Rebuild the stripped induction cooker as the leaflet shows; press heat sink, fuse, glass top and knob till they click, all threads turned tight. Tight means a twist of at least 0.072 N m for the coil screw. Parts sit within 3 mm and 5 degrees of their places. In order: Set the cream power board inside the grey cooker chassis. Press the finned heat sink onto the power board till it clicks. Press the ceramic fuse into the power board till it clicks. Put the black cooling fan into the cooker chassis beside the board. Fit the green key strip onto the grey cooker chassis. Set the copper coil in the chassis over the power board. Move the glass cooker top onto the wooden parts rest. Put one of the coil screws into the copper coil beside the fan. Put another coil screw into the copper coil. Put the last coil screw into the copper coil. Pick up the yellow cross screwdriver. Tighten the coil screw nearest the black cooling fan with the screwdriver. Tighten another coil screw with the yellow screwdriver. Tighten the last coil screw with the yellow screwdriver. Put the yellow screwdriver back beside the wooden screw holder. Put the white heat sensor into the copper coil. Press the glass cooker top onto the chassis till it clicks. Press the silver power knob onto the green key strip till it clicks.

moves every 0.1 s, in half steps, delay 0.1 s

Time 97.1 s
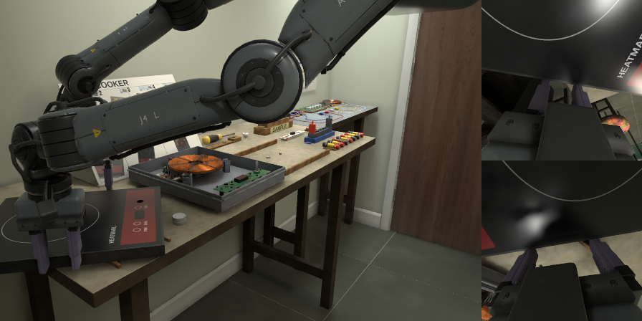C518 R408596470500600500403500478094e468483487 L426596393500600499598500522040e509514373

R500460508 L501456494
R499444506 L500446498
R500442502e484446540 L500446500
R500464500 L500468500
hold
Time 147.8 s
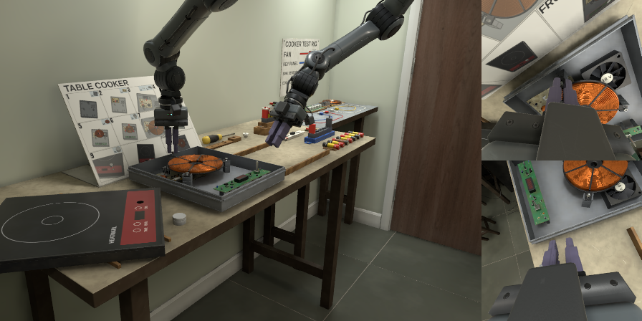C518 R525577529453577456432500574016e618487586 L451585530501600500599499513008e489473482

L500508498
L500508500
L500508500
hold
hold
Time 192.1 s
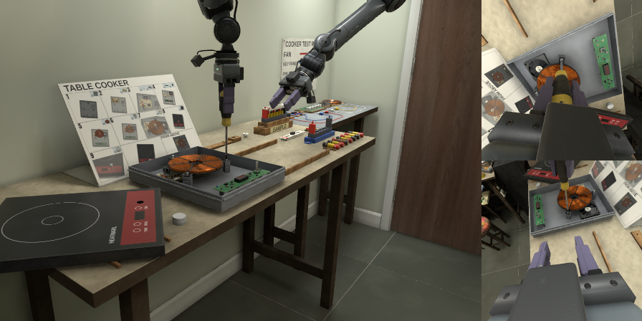C518 R532553557443554438426500567046e628464607 L491552524500600499522499402031e486445461

L500504500502616502500
L500504500502614500500
L500504500500614500500e492468521
L502504500500616502500
L502504500502616502500
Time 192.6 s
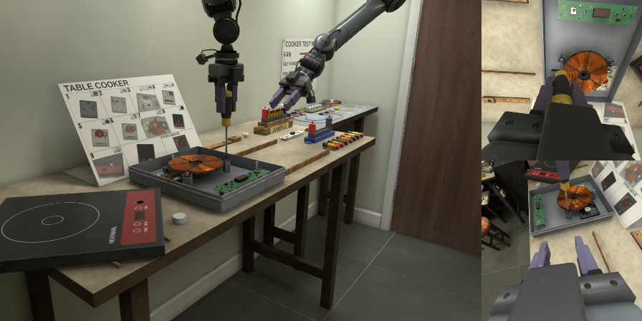C518 R532553558443554438426500567046e628464607 L491552524500600500416499446031e483436468

L500504500502614500500
L500504500500606500500
L500504500500566502500
L500504500500522502500
hold
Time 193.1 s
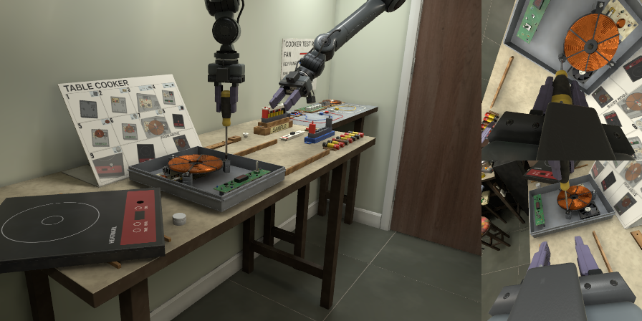C518 R532553558443554438426500567046e628464607 L492552524500600500403500525031e482430471

hold
L500498498500496502500
L500492498500484502500
L498492500500446500500e498504489
L498496502500406500500e501518484
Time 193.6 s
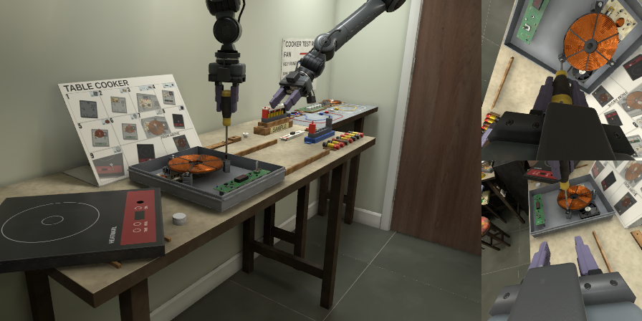C518 R532553557444554438426500567046e628464607 L492551524499600500402499522031e482430471

L500500500500388500500
L500500498500386500500
L500500500500384500500
L500500500500386500500
L502500500500386500500
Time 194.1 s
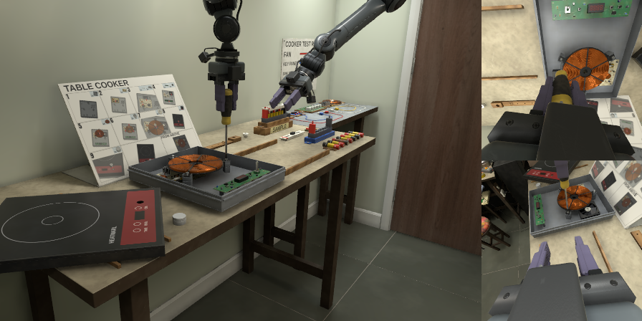C518 R532553557444554438426500567046e628464607 L492551524499600499439499421031e483439464

L500500500500384500500e509524485
L500500500500386500500
L500500500500386500500
L500500498500384500500
L500500500500386500500
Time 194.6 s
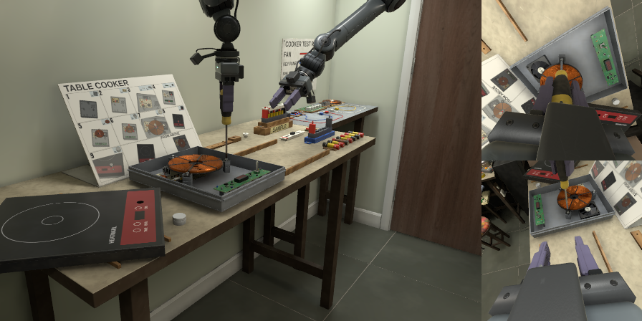C518 R532553557444554438426500567046e628464607 L492551524500600499544499410031e486447459

L500500502500386500500e512522492
L500500500500386500500
L500500500500386500500
L500500500500384500500
L500500502500384500500
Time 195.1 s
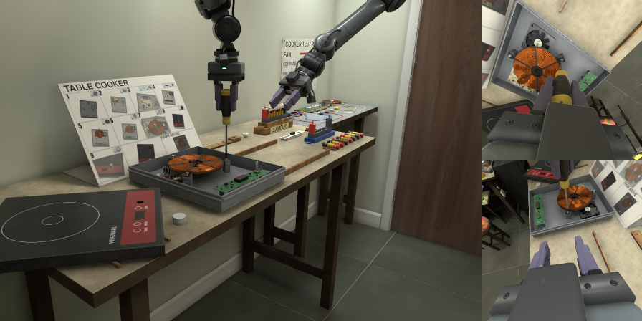C518 R532553557444554438426500567046e628464607 L492551524501600500599499488031e489452456

L500500500500386500500
L502500500500386500500e514520492
L502500500500386500500
L500500502500386500500
L500500500500392500500
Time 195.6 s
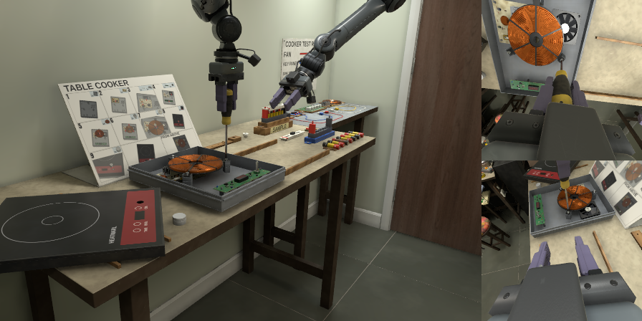C518 R532553557444554438426500567046e628464607 L492551524500600500545500589031e495461453

L500500500500434500500
L500500500500478500500
hold
hold
L500506500500508500500
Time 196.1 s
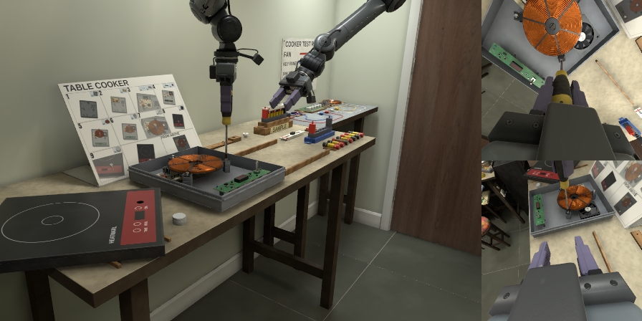C518 R532553557444554438426500567046e628464607 L492551524500600500506500600031e497462453

L500512500500522498500
L500508500500560498500
L500506500500596500500e482478509
L502504498500612500500
L500504498500614500500
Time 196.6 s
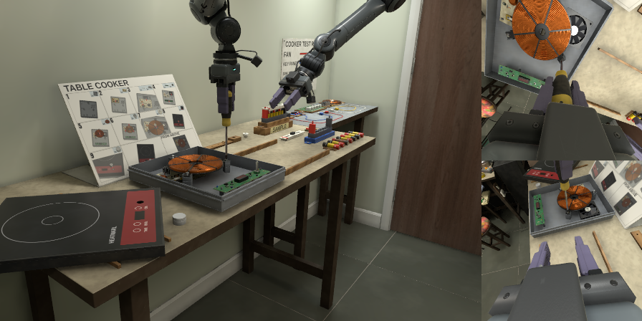C518 R532553557443554438426500567046e628464607 L492552524501600500548499588031e495460455

L500504498500614500500
L500504498500614500500
L500504498500614502500e483472513
L502504498502616502500
L500504498500616502500
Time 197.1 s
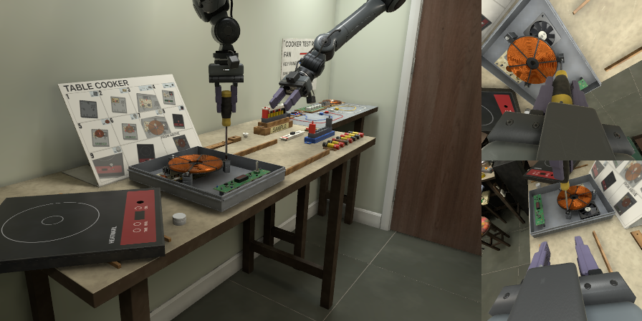C518 R532553558443554438426500567046e628464607 L492552524501600499599499486031e489451458

L500504500500614502500
L500504500500614502500
L500504500502616500500e485472515
L498504500502616500500
L500504500502616502500
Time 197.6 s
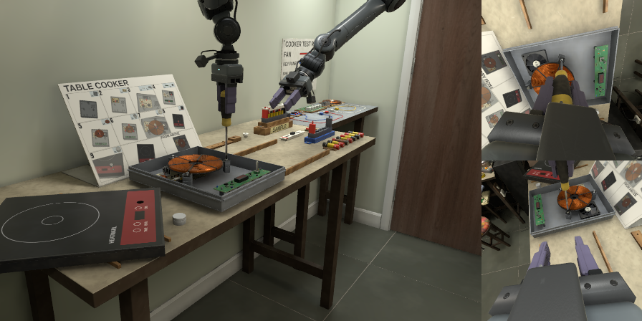C518 R532553557443554438426500567046e628464607 L491552524501600499532499405031e485444462

L502504500502614502500
L500504500500614502500
L500504500500616500500e492468523
L500504500502616500500
L500504500502614502500
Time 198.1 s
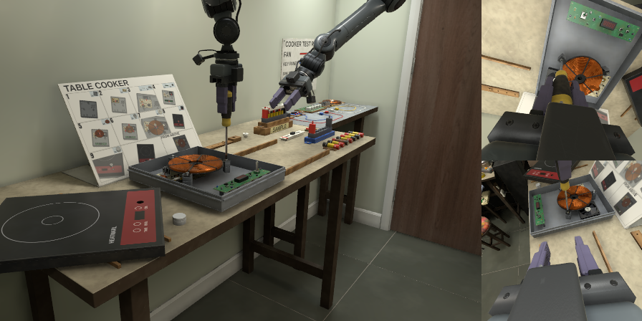C518 R532553558443554438426500567046e628464607 L491552524500600499430500429031e483436467

L502504500502614502500
L500504500500614500500
L500504500500606502500
L500504498500566502500
L500504500500522502500
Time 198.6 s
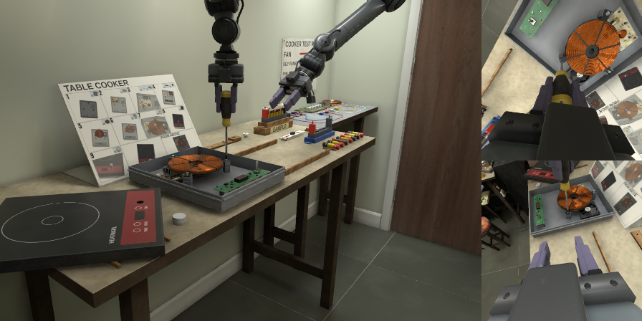C518 R532553557443554438426500567046e628464607 L492552524500600500401500517031e482430472

hold
hold
L498498498502496500500
L498492498502484500500
L500492500500444500500
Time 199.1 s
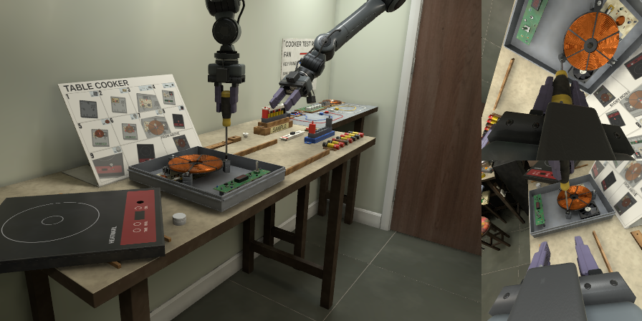C518 R532553558444554438426500567046e628464607 L492552524500600501403500524031e482429471

L502496500500406500500
L500500500500390500500
L498500500498386500500
L500500500498386500500
L500500500500384502500
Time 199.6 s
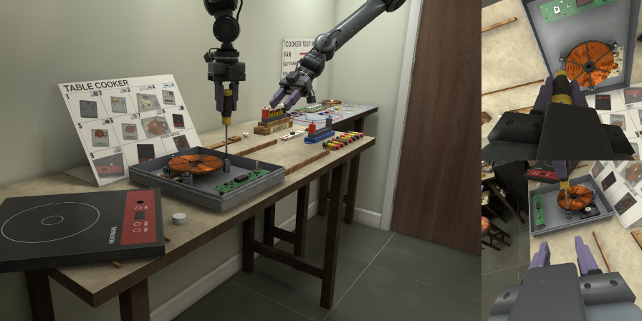C518 R532553558444554438426500567046e628464607 L491551524500600500423500436031e483437465

L500500498500386502500
L500500500500386500500e507522483
L500500500500386500500
L500500500500384500500
L502500500500384500500
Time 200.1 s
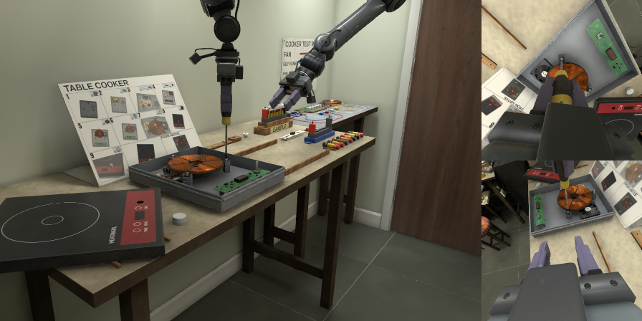C518 R532553557444554438426500567046e628464607 L492551524500600499523499403031e486445460

L500500500500386500500
L500500500500386500500
L500500500500386500500e512522490
L500500500500386500500
L500500502500386500500
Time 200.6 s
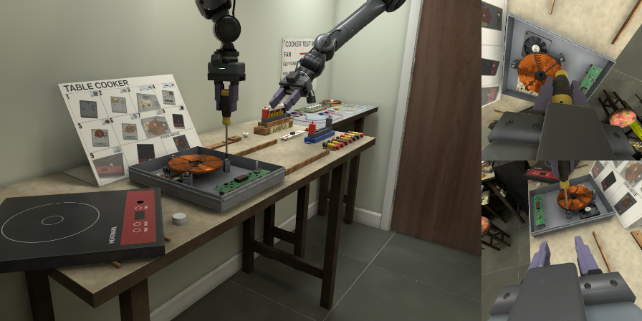C518 R532553557444554438426500567046e628464607 L492551524501600499597499477031e489452457

L500500500500384500500
L500500500500384500500
L500500500500386500500e514520492
L502500502500386500500
L500500502500386500500
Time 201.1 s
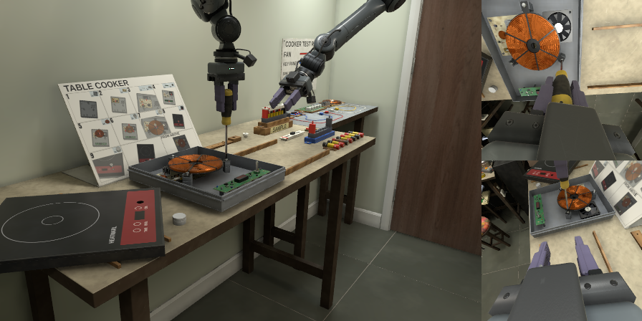C518 R532553557444554438426500567046e628464607 L491551524501600500564499577031e494459454

L500500500500394500500
L500500498500434500500
L500500500500478500500
hold
hold
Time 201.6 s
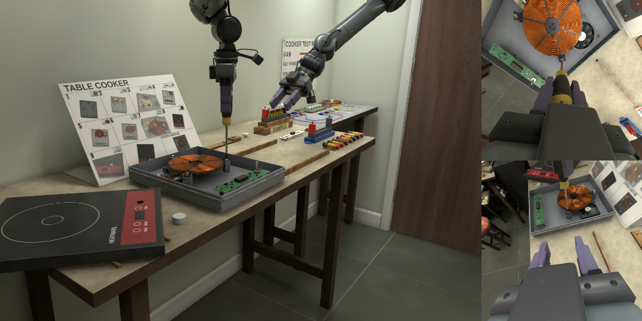C518 R532553557444554438426500567046e628464607 L492551524501600500507500600031e497462453

L500506500500508500500
L500512500500522500500
L502508500500558498500
L502506498500596500500e482478507
L502504498500612500500
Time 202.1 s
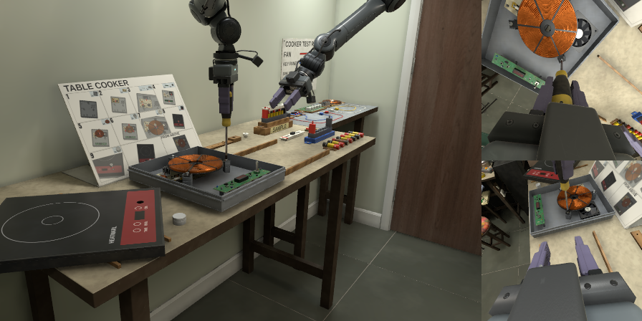C518 R532553557443554438426500567046e628464607 L492552524501600500538500592031e495460454

L500504498500614500500
L500504498500614500500
L500504498500614500500
L500504498500614502500e483474513
L500504498500616502500
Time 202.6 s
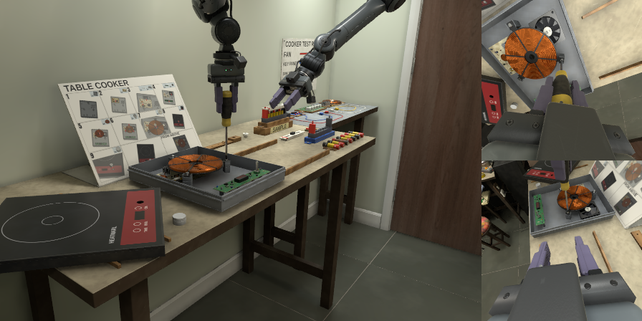C518 R532553557443554438426500567046e628464607 L492552524501600499600499508031e490453457

L500504498500616502500
L500504500500614502500
L500504500500614502500e485472515
L500504500500614502500
L500504500502614500500
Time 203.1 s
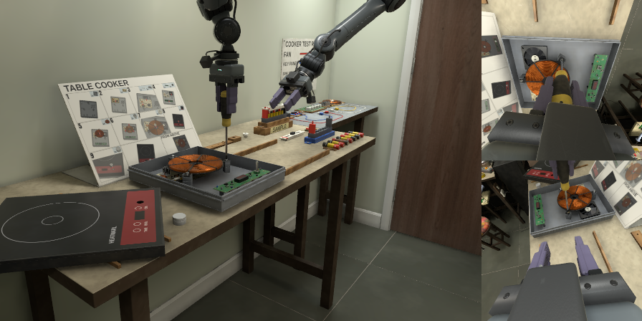C518 R532553557443554438426500567046e628464607 L492552524500600499552499415031e486446461

L500504500502616500500
L500504500502616502500e488470518
L500504500502614502500
L500504500500614500500
L500504500500614502500
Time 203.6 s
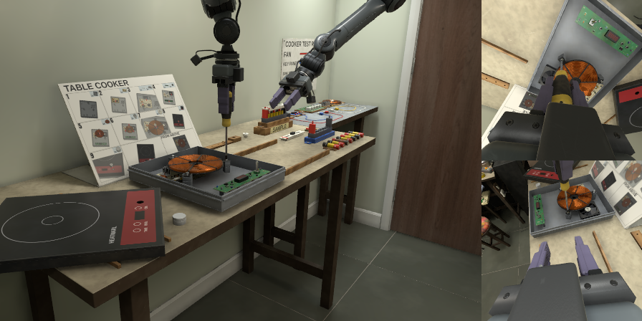C518 R532553557443554438426500567046e628464607 L491552524500600500457500410031e484439465

L502504500502616502500
L500504498502616500500e495468528
L500504500500614500500
L500504500500606502500
L500504498500566502500e500492510
